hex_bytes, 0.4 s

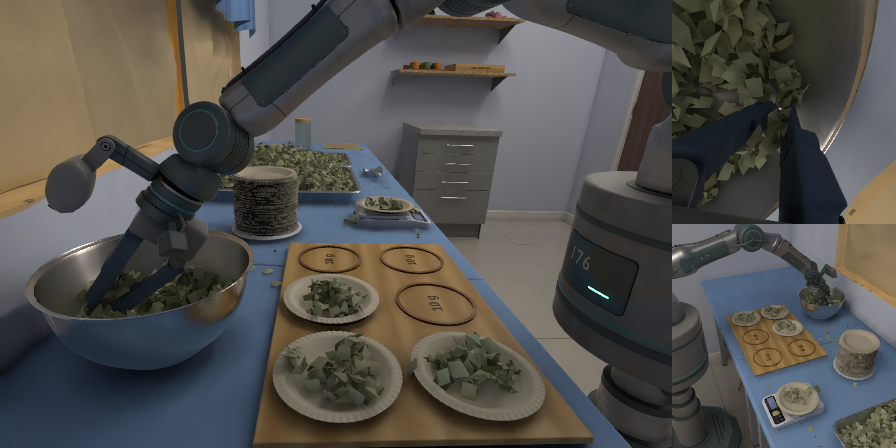R -290 258 421, -58 79 -21, -74 -62 -26, 13. Base. Camera 342, 1 33 94, 100 -3 0

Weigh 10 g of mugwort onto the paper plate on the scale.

7E08945F86C868E8B9DB0800800800
